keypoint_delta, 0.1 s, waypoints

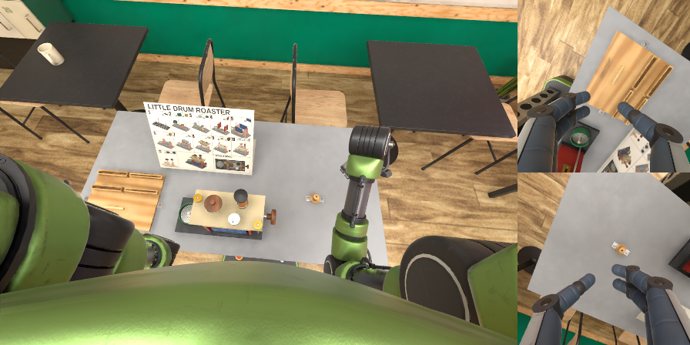R 312 651 301, -1 100 -1, -86 -1 -51, 23, tips 0 -21 146, 12 20 147, -12 20 147. L -580 662 186, 0 100 0, -32 0 95, 38, tips 0 28 145, 12 -27 146, -12 -27 146. Base. Camera 896, 0 91 41, 100 0 0

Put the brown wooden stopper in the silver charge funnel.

R501501500507499502499499499i500500500m500501500 L499500498499500506502500498t500500500i500500501m500500500 B500500500
